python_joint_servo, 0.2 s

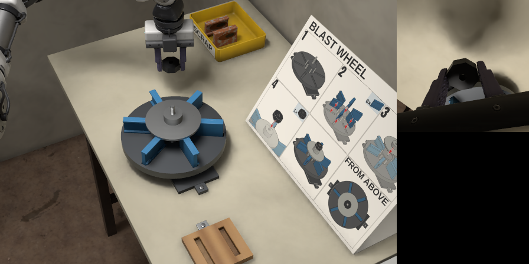R joints -63 101 80 107 77 96 -111, 705 62 95, 1 1 -100, 90 -44 0, 45. Torso joints 578. Base. Camera 240 -932 1036, 32 60 -73, 88 -48 0
arm.servo_j([-1.091, 1.765, 1.401, 1.874, 1.343, 1.673, -1.930])
arm.gripper.move(0.045)
torso.move(0.578)
base.move(0.000, 0.000, 0.000)

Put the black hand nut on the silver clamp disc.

arm.servo_j([-1.044, 1.834, 1.346, 1.919, 1.247, 1.690, -2.157])
arm.gripper.move(0.031)
